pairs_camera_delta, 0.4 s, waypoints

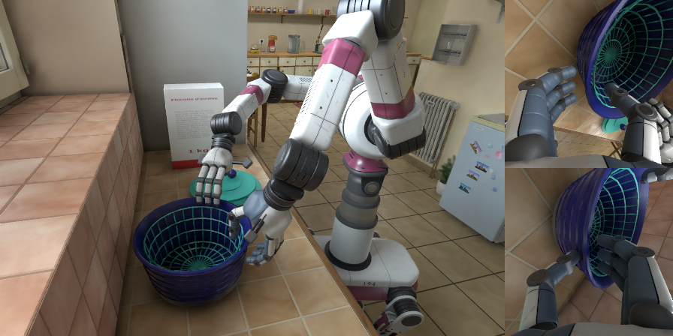R -111 88 771, -15 93 -34, -10 -36 -93, 25, tips 0 -22 145, 23 20 146, 0 20 146, -23 20 146. L -11 160 615, -39 71 59, -78 -59 20, 43, tips 0 33 145, 23 -27 147, 0 -28 147, -23 -25 147. Camera 567, 2 -89 -46

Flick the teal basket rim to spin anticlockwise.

R: position x=+0 y=+0 z=+0 rotation rx=-0.4 ry=+0.2 rz=-0.1 grip=-4 thumb thumb_x=+0 thumb_y=-1 thumb_z=-1 index index_x=+0 index_y=-6 index_z=+0 middle middle_x=+0 middle_y=-6 middle_z=+0 ring ring_x=+0 ring_y=-6 ring_z=+0 | L: position x=-7 y=-21 z=-34 rotation rx=-6.4 ry=-1.5 rz=-5.7 grip=+27 thumb thumb_x=+0 thumb_y=+12 thumb_z=+0 index index_x=+0 index_y=-16 index_z=+0 middle middle_x=+0 middle_y=-15 middle_z=+0 ring ring_x=+0 ring_y=-17 ring_z=+0
